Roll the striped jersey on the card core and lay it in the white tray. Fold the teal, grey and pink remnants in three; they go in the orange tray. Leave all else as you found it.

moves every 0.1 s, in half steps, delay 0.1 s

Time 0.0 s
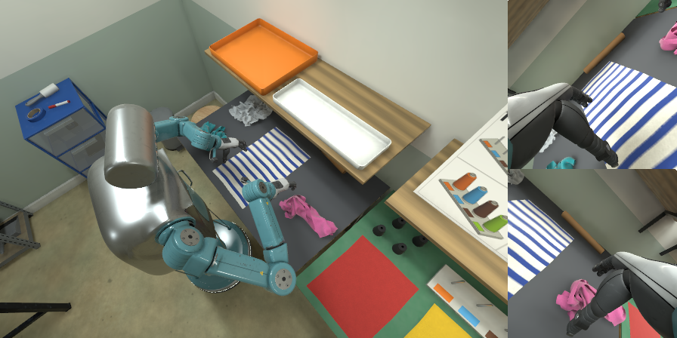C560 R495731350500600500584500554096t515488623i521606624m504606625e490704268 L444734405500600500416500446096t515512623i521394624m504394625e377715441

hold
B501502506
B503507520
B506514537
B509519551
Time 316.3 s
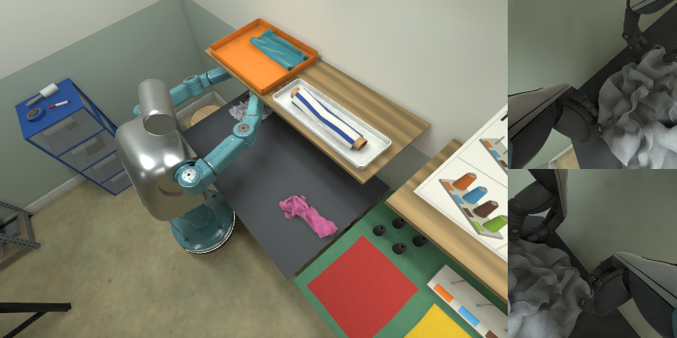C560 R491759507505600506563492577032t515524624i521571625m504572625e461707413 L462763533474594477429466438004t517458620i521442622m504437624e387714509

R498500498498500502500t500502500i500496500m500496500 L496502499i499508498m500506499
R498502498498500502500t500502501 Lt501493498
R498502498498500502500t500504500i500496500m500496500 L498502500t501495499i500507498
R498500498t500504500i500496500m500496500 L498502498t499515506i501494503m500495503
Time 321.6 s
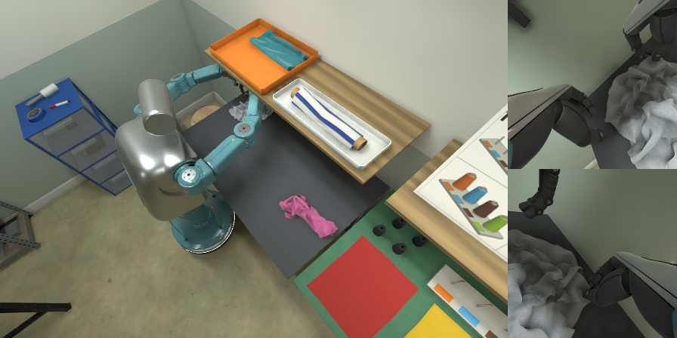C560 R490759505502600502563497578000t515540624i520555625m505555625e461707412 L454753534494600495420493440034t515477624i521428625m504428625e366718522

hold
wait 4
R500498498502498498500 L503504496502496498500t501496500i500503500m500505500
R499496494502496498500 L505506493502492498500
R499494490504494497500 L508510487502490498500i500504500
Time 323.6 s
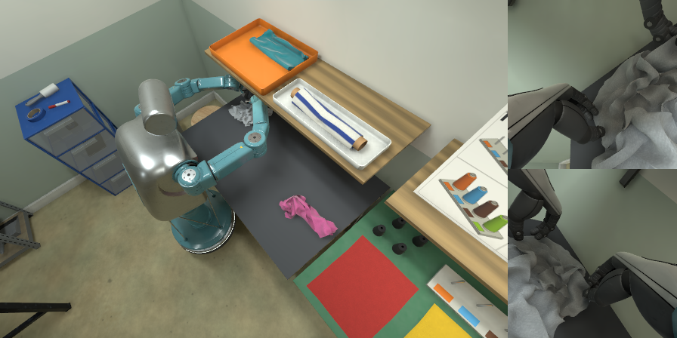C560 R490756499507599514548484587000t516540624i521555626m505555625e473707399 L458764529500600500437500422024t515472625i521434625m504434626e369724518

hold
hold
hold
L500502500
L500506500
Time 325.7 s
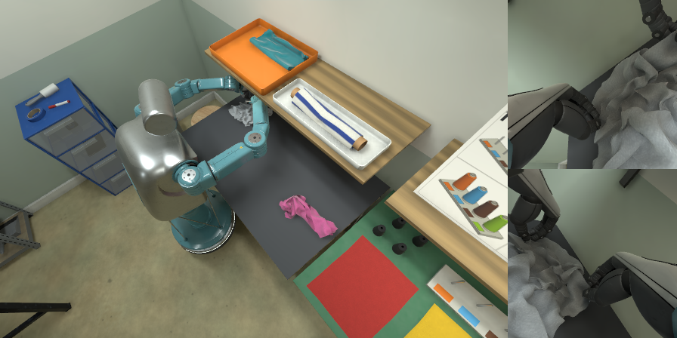C560 R490755499507599514548484586000t516540624i521555626m505555625e473707399 L457765529501600501437501422000t516457621i520442624m504443623e369724518

L500508500t500497499i500505499m500501501
Lt500499500i500503500m500500501
Lt500500501i500502500
L498510500t500503502i500500501m500498501
Lt499504502i501498501m500499501
L496508497t500498499i500501499m500501500
Lt501489496i500506498m500504499
Lt502484494i500510497m500506498
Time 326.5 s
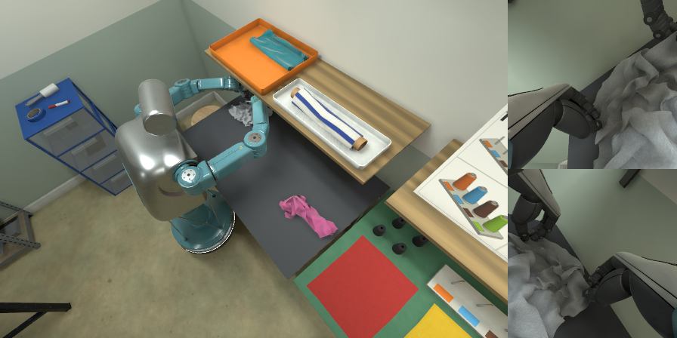C560 R490756499507599514548484586000t516540624i521555626m505555625e473707399 L457765529501600501437501422001t516459622i521443624m504443624e369725518

L498508498t502480491i499513495m501507497
Lt502479490i499514494
L498510498t502478490i499515494m501506498
Lm500506498
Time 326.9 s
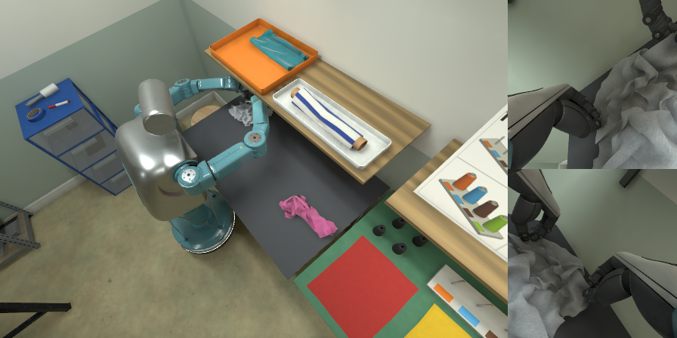C560 R490755499507599514548484586000t516540624i521555626m505555625e473707399 L457765529501600501437501422000t516458623i521443624m505446624e369725518

Lt503478489
L498508498t503477489i499516493m500506497
Lm500506497
hold
L498510500
Lt503477489i500517493
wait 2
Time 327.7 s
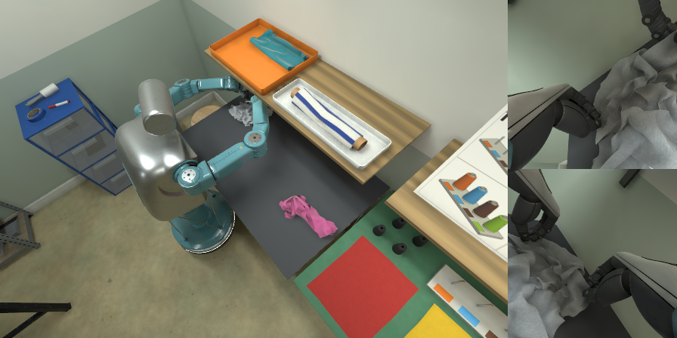C560 R490755499507599514548484586000t516540624i521555626m505555625e473707399 L457765529501600501437501422000t516458623i521443624m504446624e368725518

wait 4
R500500500 L500506498
R500498500500502500500 L500502498500502502500
R500496498500504500500 L500494498
R499494496500506500500 L498486498502504498500
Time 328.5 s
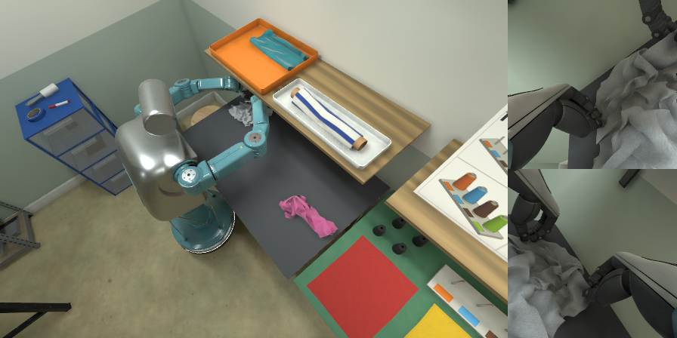C560 R490755499507599514549484586000t516540624i521555626m505555625e473707399 L457765528500600501437501423000t517458623i523444625m504447624e369724519

R499492492500506500500 L500480498502504498500m500506497
R497492492500506500500 L500478500502506498500
R497492490500506498500 L500478500503508496500
R497492490500506498500 L496478501505512495500
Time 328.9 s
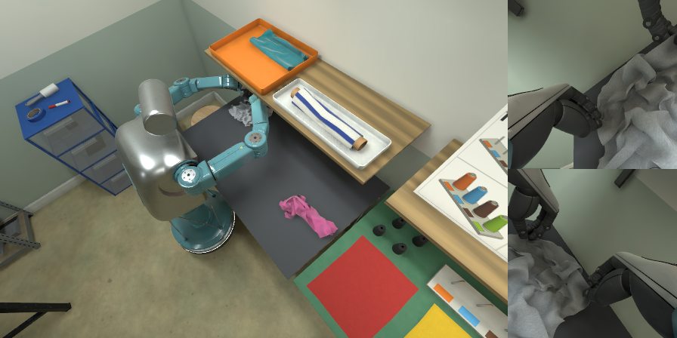C560 R490753497509599513553484583000t516541624i521555626m505555625e474706397 L457760528502600503433504425000t517458623i523443625m504447623e367723520

R497490490500506500500 L496478501505514495500
R498490488500506500500 L494478503504514497500
R496488485500504500500 L493480505503514496500
R496488483500506500500 L491480507503512494500
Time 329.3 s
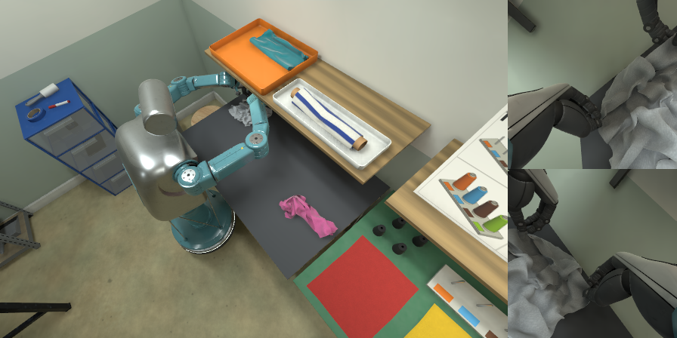C560 R489751495510599513556484581000t516541624i521555626m505555625e475704395 L456756529506600506426508433000t517457623i523443625m504447623e363722522

R496490485 L491482507505512495500
R498492488500504500500 L491484507504510497500
R499494490502504500500 L493488505502508498500
R499494492e503490492 L496490503500506498500
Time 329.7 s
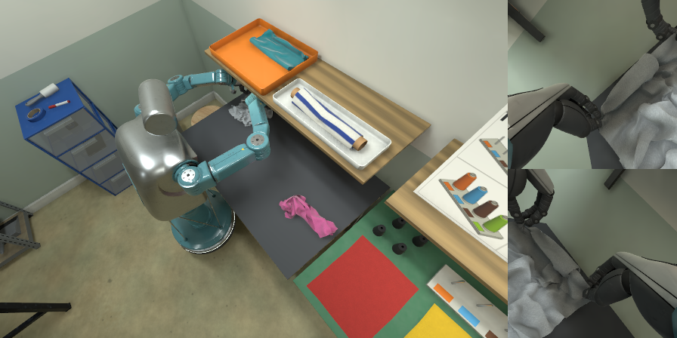C560 R489749492510599514559483579000t516541624i521555626m505555625e477703393 L454752530509599508422512439000t517457623i523444625m504447623e359721523

R499498494 L498496502500504498500
hold
hold
hold
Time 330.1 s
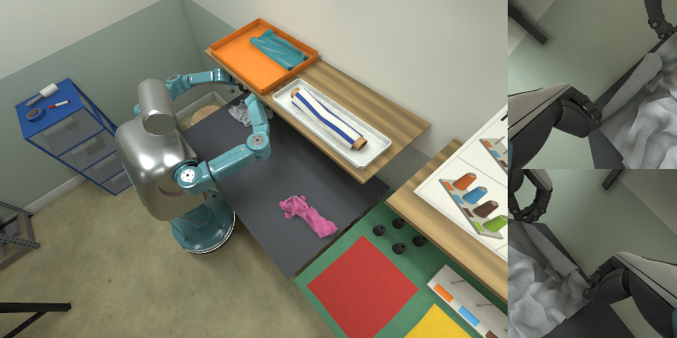C560 R489749491510599514559483579000t516541624i521555626m505555625e477702392 L454752531510599508421513440000t515456622i523444624m504447623e358720523

hold
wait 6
B498500500
B491500500
B478500500
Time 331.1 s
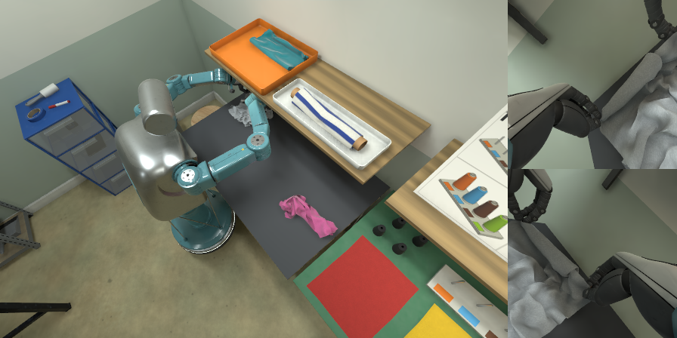C560 R488749491510599514559483579000t516541624i521555626m505555625e476702391 L454752530510599508421513440000t515456622i523445624m504447623e357720522

B464500500
R496494497500500498500 B452500499
B445500499
R498500500 B441500500
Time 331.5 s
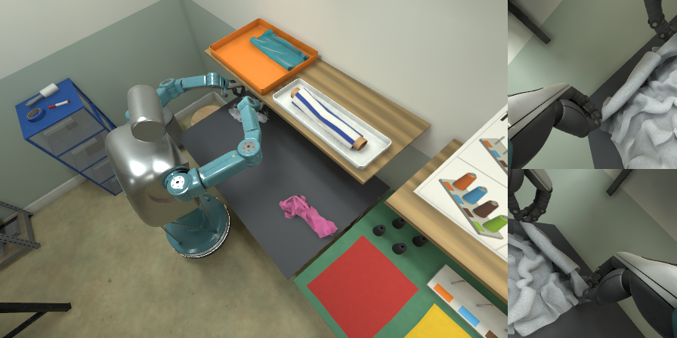C560 R475749480510598514559483579000t516541624i521555626m505555625e460702379 L440752520510599508421513440000t515456622i523445624m504447623e341720511

B440501500
B442501499
B449500499
B459500500
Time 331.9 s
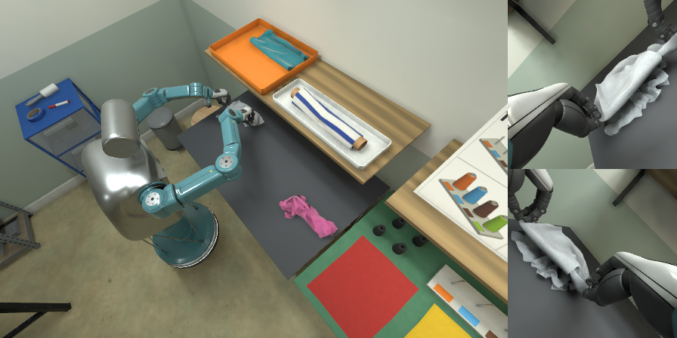C560 R453748465511598514559482579000t516541624i521555626m505555625e440702364 L419752504511599508421513440000t515456622i523445624m504447623e321720496

B470500500
B484500500
hold
hold
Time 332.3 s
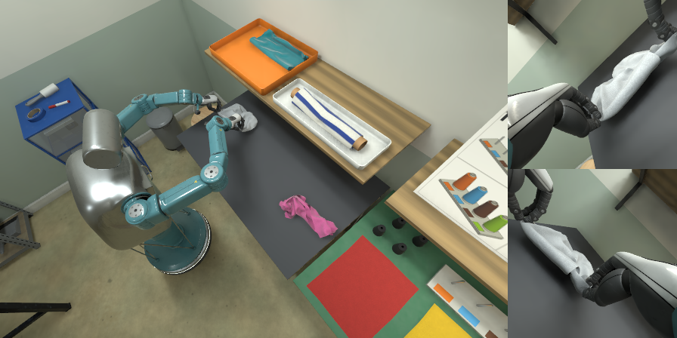C560 R444748458511598514559482579000t516541624i521555626m505555625e433702359 L410751497511599508421513440000t515456622i523445624m504447623e314720490

hold
hold
hold
hold
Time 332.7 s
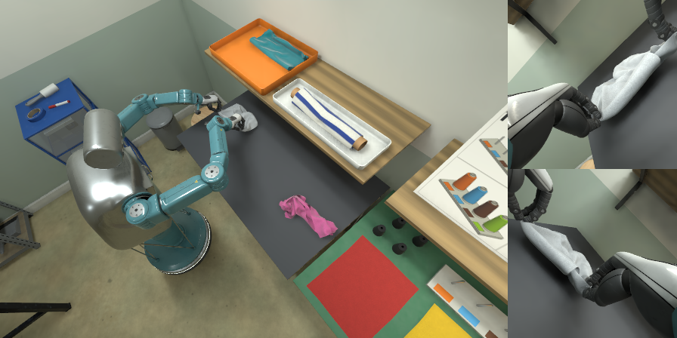C560 R445749458511598514559483579000t516541624i521555626m505555625e433702359 L411752498510599508421513440000t515456622i523445624m504447623e315720491

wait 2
R500498500 L500498500
R500488500e496510497 L500488500e501504494
R498472500e490514497 L498472500e502500486
R498460498500500498500e482506498 L498460498e501490480
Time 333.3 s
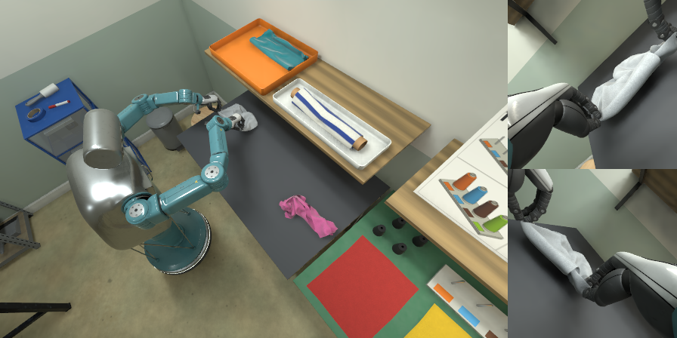C560 R445747458511598514559483579000t516541624i521555626m505555625e432704359 L411750498511599508421513440000t515456622i523445624m504447623e315721489

R498452498e478494499 L498450498502500498500e503478478
R500448500e476486501 L500448500e503472478
R500450500e477480503 L500450500e503470478
R500456500e478476501 L500456500e503468480
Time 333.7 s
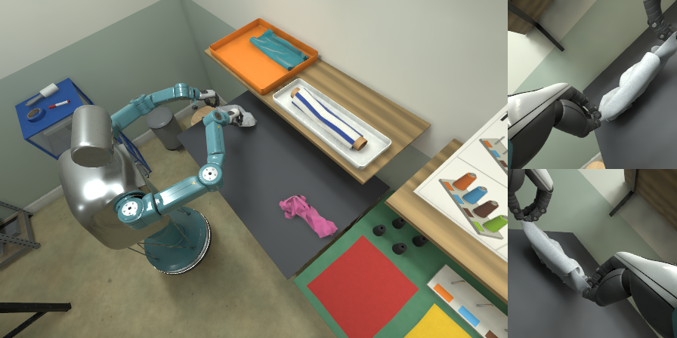C560 R445736458511598514559482579000t516541624i521555626m505555625e428701359 L410739497511599509421514441000t515456622i523445624m504447623e316715485

R500458500e478474501 L500458500e500466482
R500458500e478472501 L500458502e500466482
R500458500e477472503 L500458500e502466482
R500464500e479472503 L500462500e500466482
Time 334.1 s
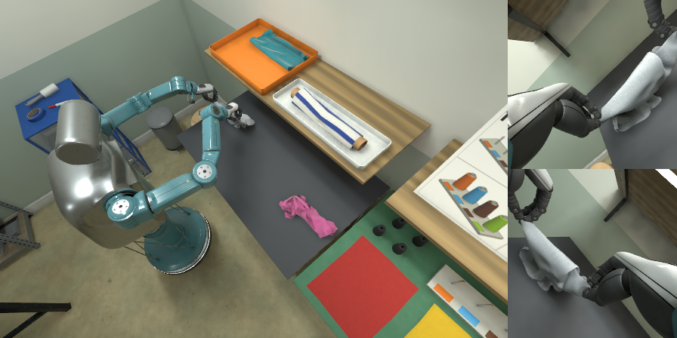C560 R445727458511598514559482579000t516541624i521555626m505555625e423695360 L410730498511599509421514441000t515456622i523445624m504447623e316708481

R500464500e479470503 L500466500e502466482
R500462502e477470503 L500462500e502466482
R500460500e477470505 L500460500e505466480
R500462500e477470505 L502460500e505464480
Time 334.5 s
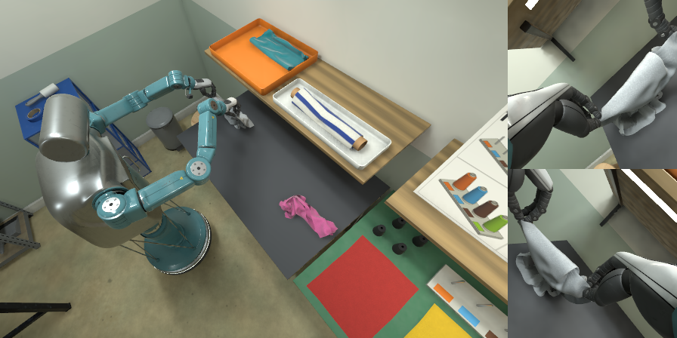C560 R445718458511598514559482579000t516541624i521555626m505555625e418688360 L410722497511599509421514441000t515456622i523445624m504447623e317700477

R502464500e475472507 L502464500e505466480
R502470502e473474508 L500470500e505470478
R500480502e475482509 L500482500500500502500e505480478
R500494500e483498506 Le506496485
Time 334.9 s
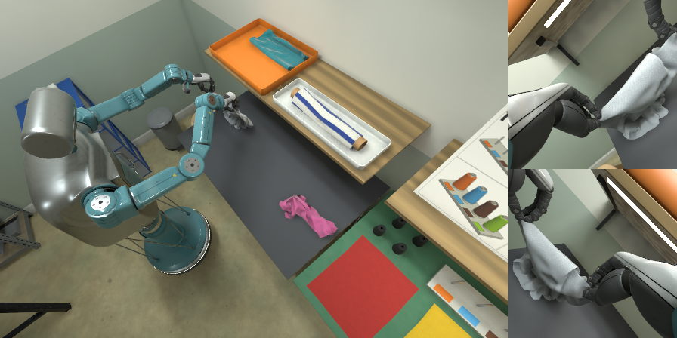C560 R445711458511598514559482579000t516541624i521555626m505555625e413683362 L410714498511599508421514440000t515456622i523445624m504447623e317694473

Re494508503
hold
L500496502
hold
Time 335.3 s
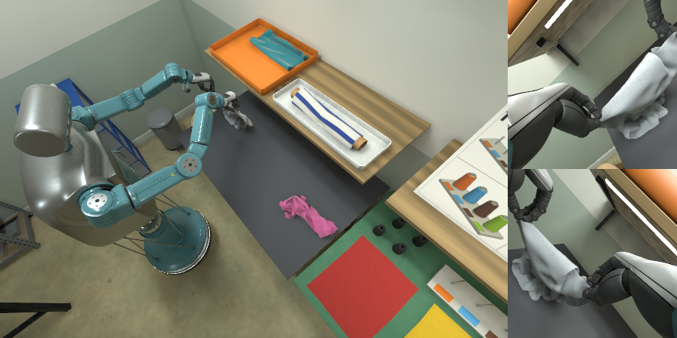C560 R445712458511598514559482579000t516541624i521555626m505555625e412684362 L411714498510599508421513440000t515456622i523445624m504447623e318695472

R500498500500500502500
hold
hold
hold
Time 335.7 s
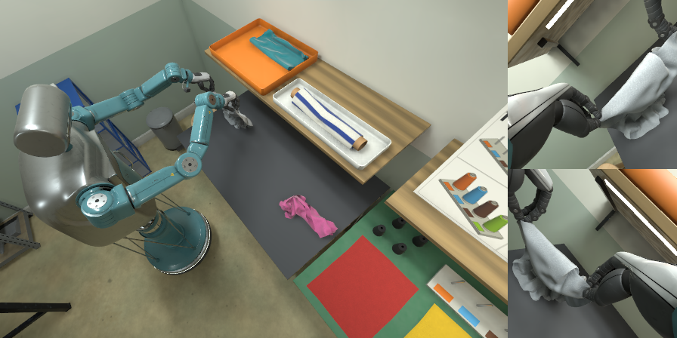C560 R445711458511599514559483579000t516541624i521555626m505555625e412684362 L411714498510599508421513440000t515456622i523445624m504447623e318695472

hold
hold
R499490494 L499490496500500498500
R496480487502502498500 L495478491
R495468479502504498500 L494466485503500496500
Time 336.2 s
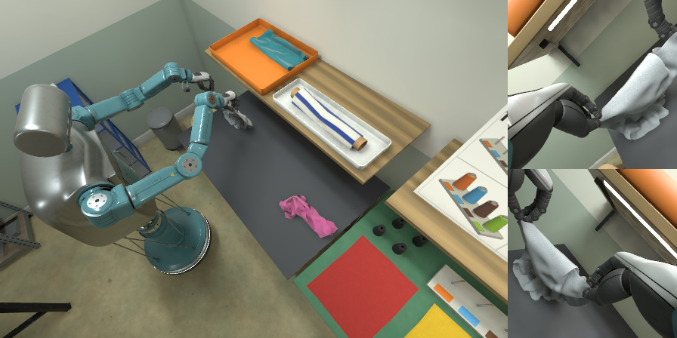C560 R445709457511598514559482578000t516541624i521555626m505555625e413684361 L410712497511599509421514440000t515456622i523445624m504447623e318694472

R494460471502504498500 L492456481503500494500
R494452467504506497500 L491448477503500494500
R493448463504506497500 L489444474503500494500
R491446462503506496500 L490444472505500495500
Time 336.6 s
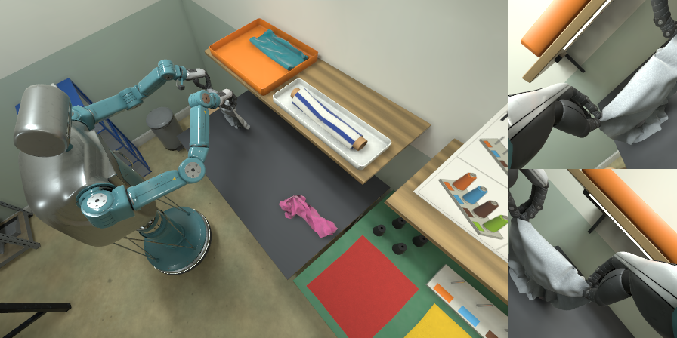C560 R443700450514598517562478575000t516541624i521555626m505555625e417684355 L409702492515598511422519441000t515456622i523445624m504447623e317693473

R491446462502506498500 L490444472505500495500
R493446463504506499500 L490442472505500495500
R493446461504504497500 L490442470503500494500
R493446461503504496500 L490444468503500494500
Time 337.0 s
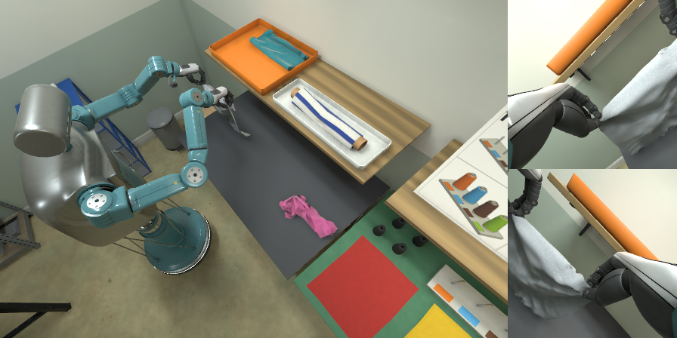C560 R442688442517597519564474572000t516541624i521555626m505555625e420682350 L406690486519597514423524442000t515456622i523445624m504447623e318690474

R493448461503506496500 L490444468505500495500
R493448461504506497500 L490446470505502495500
R493448461504504497500e515478478 L490446468503504494500
R493448459503504496500 L490446466503504496500
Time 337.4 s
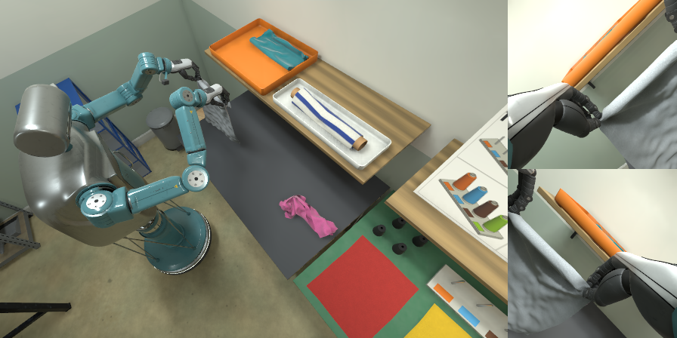C560 R441677434520596522566470569000t516541624i521555626m505555625e423679346 L405678480524596517423529443000t515456622i523444624m504448623e320686474

R493446459502506498500 L492444467503504496500
R493448459502506498500 L492446467503504496500
R493448459503504496500 L491446464503506496500
R493450459503504496500 L491446464503506496500
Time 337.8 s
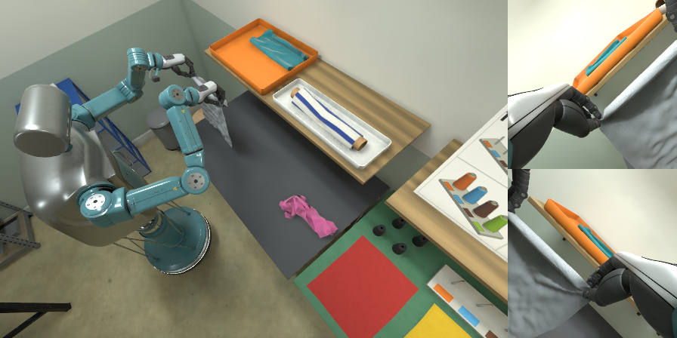C560 R440666425523595523568467566000t515541624i521555626m505555625e425674342 L403666472527594518422533447000t515456622i523444624m504447623e324680473

R493450459503504496500 L491448464503504496500
R495454461503504496500 L492452467503504496500e515468496
R497458465503504496500 L494458471503504496500e510470497
R496468473502504498500 L495466477
